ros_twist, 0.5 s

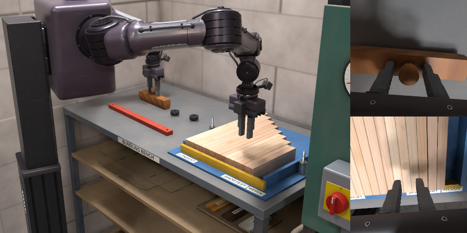R 500 -253 135, 0 0 -100, 26 -97 0, 22. L 505 498 63, 0 0 -100, 22 -98 1, 45. Base. Camera -259 -1314 685, 41 84 -36, 90 -44 -1

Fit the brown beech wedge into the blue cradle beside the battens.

right_twist: {linear: {x: 0.000, y: 0.000, z: 0.000}, angular: {x: 0.00, y: 0.00, z: 0.00}}
right_gripper: {position: 0.022}
left_twist: {linear: {x: 0.001, y: 0.001, z: -0.001}, angular: {x: -0.01, y: 0.00, z: 0.00}}
left_gripper: {position: 0.000}
cmd_vel: {linear: {x: 0.000, y: 0.000}, angular: {z: 0.000}}
